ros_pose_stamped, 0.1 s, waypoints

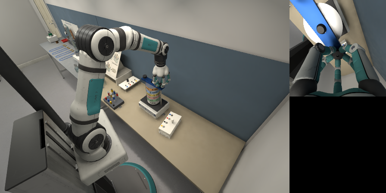R 570 187 1105, 0 0 -100, 31 -95 0, 25, tips 0 -21 145, 20 -8 145, 13 16 145, -12 17 145, -19 -6 144. Base. Camera 139 -397 1696, 33 64 -69, 85 -53 -9
pose: {position: {x: 0.5698, y: 0.1875, z: 1.1053}, orientation: {x: -0.987, y: -0.159, z: 0.002, w: 0.001}}
gripper: {position: 0.0255}
thumb: {thumb_x: 0.0000, thumb_y: -0.0210, thumb_z: 0.1451}
index: {index_x: 0.0198, index_y: -0.0078, index_z: 0.1451}
middle: {middle_x: 0.0133, middle_y: 0.0161, middle_z: 0.1447}
ring: {ring_x: -0.0116, ring_y: 0.0167, ring_z: 0.1449}
little: {little_x: -0.0189, little_y: -0.0063, little_z: 0.1442}
base: {forward: 0.0000, left: 0.0000, turn_left: 0.000}

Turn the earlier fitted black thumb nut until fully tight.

pose: {position: {x: 0.5719, y: 0.1877, z: 1.1069}, orientation: {x: -0.997, y: 0.078, z: 0.001, w: -0.003}}
gripper: {position: 0.0112}
thumb: {thumb_x: 0.0000, thumb_y: -0.0049, thumb_z: 0.1361}
index: {index_x: -0.0001, index_y: 0.0056, index_z: 0.1311}
middle: {middle_x: -0.0052, middle_y: 0.0026, middle_z: 0.1317}
ring: {ring_x: -0.0006, ring_y: -0.0021, ring_z: 0.1321}
little: {little_x: 0.0018, little_y: -0.0059, little_z: 0.1326}
base: {forward: -0.0001, left: 0.0002, turn_left: 0.000}
